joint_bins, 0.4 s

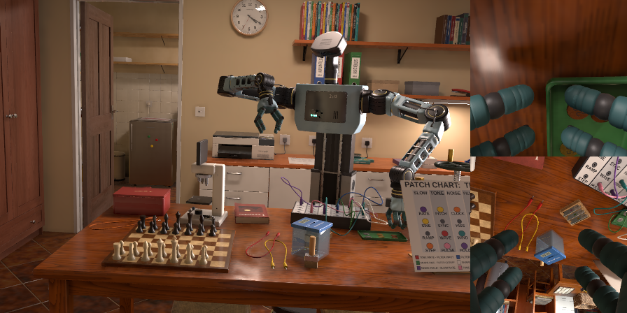R joints 108 63 -94 127 93 -70 -66, 441 -136 1147, 32 30 -90, -68 73 0, 48, tips 19 -32 131, 19 32 131, -19 32 131, -19 -32 131. L joints 69 71 -116 97 -107 46 59, 365 390 781, 0 0 -100, 91 41 0, 20, tips 19 18 109, 19 -18 109, -19 -18 109, -19 18 109. Torso joints 782. Base. Camera 2223 615 1319, -88 -45 -15, -46 89 3

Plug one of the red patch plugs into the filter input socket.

128 128 128 128 128 128 128 110 128 128 128 128 128 128 128 128 128 128 128 128 132 136 130 136 128 134 126 47 128 128 128 128 128 128 128 128 128 128 128 128 128 128 128 128
